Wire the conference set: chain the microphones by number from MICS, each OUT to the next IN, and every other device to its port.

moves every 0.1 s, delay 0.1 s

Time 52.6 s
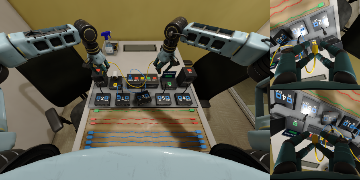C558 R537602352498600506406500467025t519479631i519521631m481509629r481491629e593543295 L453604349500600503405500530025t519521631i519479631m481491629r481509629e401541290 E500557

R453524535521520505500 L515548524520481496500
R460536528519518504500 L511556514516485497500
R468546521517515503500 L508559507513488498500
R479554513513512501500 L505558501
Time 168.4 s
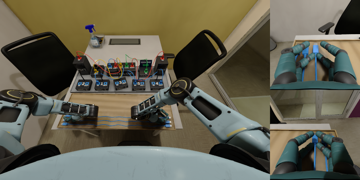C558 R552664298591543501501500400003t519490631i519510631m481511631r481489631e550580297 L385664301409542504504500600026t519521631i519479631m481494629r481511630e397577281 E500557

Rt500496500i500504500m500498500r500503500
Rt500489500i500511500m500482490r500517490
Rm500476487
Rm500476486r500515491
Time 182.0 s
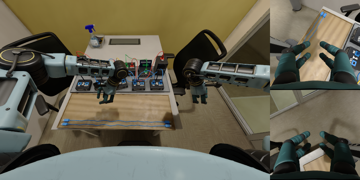C558 R595620308558577475459501409024t519480631i519520631m481520631r481480631e615547275 L452625310442576472455499589023t519519631i519480631m481480631r481520631e418551300 E500557

R536532455492475474500 L488525457491528525500e547511510
R528540463494476476500 L490530464494527524500e552521507
R520543471496478478500e486527518 L493532471496525521500e550529503
R512538480497482483500 L496529481497520516500
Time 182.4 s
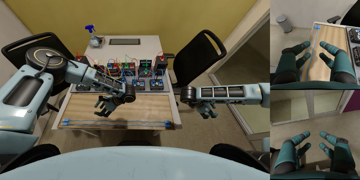C558 R607631295583555489486501401024t519480631i519520631m481520631r481480631e616552274 L448633298417554487484499599023t519519631i519480631m481480631r481520631e432554304 E500557

R506529487499487488500 L498524488498514511500
R502517493499493493500 L499514494500508507500
L499507496500504503500
R499503498500499499500
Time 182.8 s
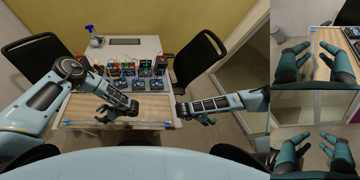C558 R610639291590543500500500400023t519480631i519520631m481520631r481480631e611559279 L447639294410543500500500600023t519519631i519480631m481480631r481520631e443562303 E500557

hold
hold
hold
B500503500
B500512500
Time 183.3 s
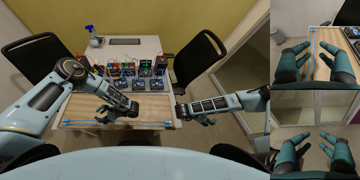C558 R610640291591542500500500400023t519480631i519520631m481520631r481480631e610560280 L447640294409542501501501600023t519519631i519480631m481480631r481520631e444563303 E500557

B500525500
B500538500
B500549500
B500556500
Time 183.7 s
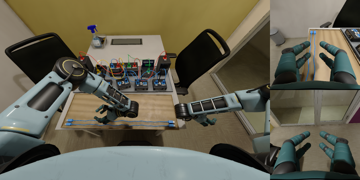C558 R608640291590543500500500400023t519480631i519520631m481520631r481480631e608560280 L445640294409542501501501600023t519519631i519480631m481480631r481520631e441562303 E500557

B500560500
B500561500
B500560500
B500555501
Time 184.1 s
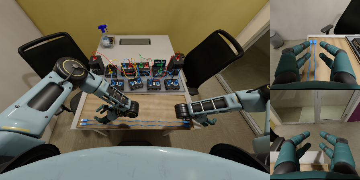C558 R610640291591542500500500400023t519480631i519520631m481520631r481480631e611560280 L447640294410543501501501600023t519519631i519480631m481480631r481520631e444562303 E500557

B500547501
B500537500
B500526500
B500512500
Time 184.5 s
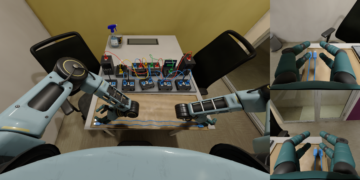C558 R611639291591542500500500400023t519480631i519520631m481520631r481480631e612560280 L448640294410543501501501600023t519519631i519480631m481480631r481520631e445562303 E500557

hold
hold
hold
hold
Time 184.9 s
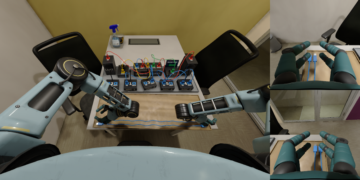C558 R610640291590543500500500400023t519480631i519520631m481520631r481480631e610560280 L447640294409543501501501600023t519519631i519480631m481480631r481520631e443563303 E500557

hold
R496504499 L497506499
R497512499 L499512500
R497520500 L500520500
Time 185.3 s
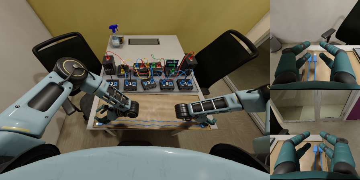C558 R610640291591542500500500400023t519480631i519520631m481520631r481480631e611561280 L447640294410543501501500600023t519519631i519480631m481480631r481520631e444563303 E500557

R496525500 L499526500
R495527500 L498529500
R495526499 L498529500
R497520499 L498522500501501499500
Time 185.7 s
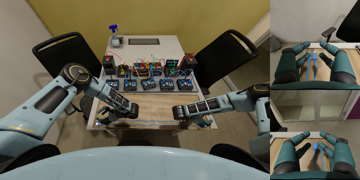C558 R609648291591542500500500400023t519480631i519520631m481520631r481480631e606566282 L447648294409542500501501600023t519519631i519480631m481480631r481520631e445568302 E500557

R500513499 L498515499
R501507499 L498508499
R501504499500500500500 L498505499
hold
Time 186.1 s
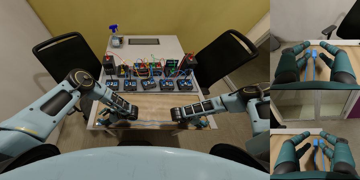C558 R608653291591542500500500400023t519480631i519520631m481520631r481480631e604569283 L446654294409542501501500600023t519519631i519480631m481480631r481520631e447573300 E500557

hold
hold
hold
R500505499501501500500t500505500i500495500m500495500r500505500 L499505499t500495500i500504500m500506500r500495500
R500511499501502500500 L500511498
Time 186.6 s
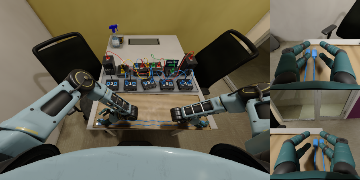C558 R609654291591542500500500400023t519480631i519520631m481520631r481480631e604570284 L446655294410543501502500600023t519519631i519480631m481480631r481520631e447573300 E500557

R501517499500503500500t500505500i500495500m500495500r500505500 L500517498500499501500t500495500i500504500m500506500r500495500
R501520499500503500500t500501500i500499500m500499500r500501500 L500519498t500496500i500504500r500495500
R502518499t500512495i500482492m500482492r500518492 L499517499t500495498i500506498m500507497r500493498
R501514499t500502500i500497500m500498500r500502500 L498514499t500484493i500523489m500524488r500477489
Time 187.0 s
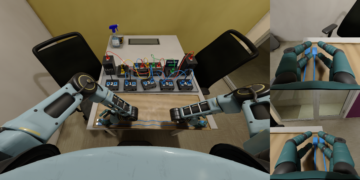C558 R609659291591542498497500400013t519485631i519515631m481515631r481485631e602573284 L446659294409542501501500600013t519514631i519485631m481486631r481515631e448577299 E500557

R502510499t500513494i500482491m500481491r500519491 L497510499t500501500i500501500m500500501r500499500
R503507499t500498501i500503502m500502502r500498502 L496507499i500496503m500494503
R504504499t500496502i500507503m500506503r500494503 L495504499t500506503m500492503r500506503
R504502499m500509504r500491504 L494503499t500502501
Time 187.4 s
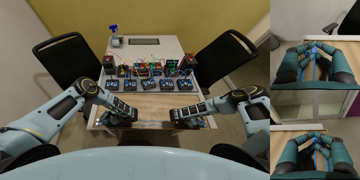C558 R610663291591542497497500400000t519492629i519505628m481505628r481495628e600576284 L446663294409542501501500600003t519510630i519491629m481492630r481509630e449580297 E500557

Rm500509503r500491503 Lm500496501
Ri500502501m500507503r500494502 Lr500501500
R501499499r500498500
hold
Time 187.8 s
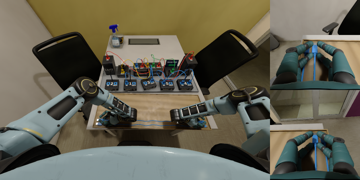C558 R611664291591542497497500400008t519488631i519512631m481513631r481487631e601576284 L445664294409542501501500600008t519512631i519488631m481487631r481512631e448580297 E500557

Rm500503501
Rr500501500
Rm500502500
Rm500501500
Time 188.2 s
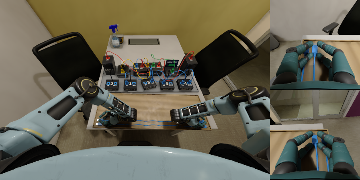C558 R611664291591542497497500400008t519488631i519513631m481514632r481486631e601575284 L445664294409542501501500600008t519512631i519488631m481487631r481512631e448580297 E500557

Rr500501500 Lm500499501r500501500
Rm500499500r500501500
Rr500502500
Lm500500501
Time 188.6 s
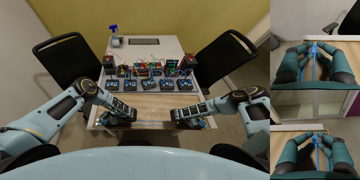C558 R611664291591542497497500400008t519488631i519513631m481515632r481487631e601575284 L445664294409542501501500600008t519512631i519488631m481487631r481513631e448580297 E500557

Rm500498499 Lm500500501r500499500
Lm500500499
Rr500501499
Rm500498499 Lm500500499
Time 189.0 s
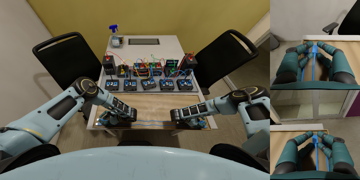C558 R611664291591542497497500400008t519488631i519513631m481514631r481487632e601575284 L445664294409542501501500600008t519512631i519488631m481487632r481513631e448580297 E500557

Rm500497500r500502499
hold
hold
hold
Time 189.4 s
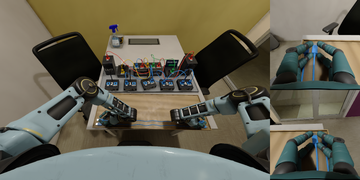C558 R611664291591542497497500400008t519488631i519513631m481513631r481487631e601575284 L445664294409542501501500600008t519512631i519488631m481487631r481512631e448580297 E500557

hold
Rt500501499i500497499m500495498r500503498 Lt500499499i500502499m500502499r500498499
Rt500505498i500491497m500490496r500509497 Lt500495498i500509497m500508497r500492497
Rt500505498
Rt500504498i500493497m500492496r500508497 Lt500496499r500493498
